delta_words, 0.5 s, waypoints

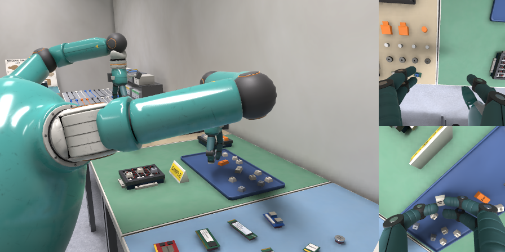R 64 362 935, 0 100 -1, 26 1 96, 7, tips 0 -15 129, 12 12 132, -12 8 130. L -255 246 1188, 1 100 0, 40 0 -92, 97, tips 0 58 145, 12 -57 146, -12 -57 147. Base. Camera 417, -1 26 97, 100 3 0

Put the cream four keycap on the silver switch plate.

R left 110 away 10 ccw 55 close 7t500503498i500495497m500501500 L right 0 tipnear 1 open 1t500500500i500500500m500500500 B500500500
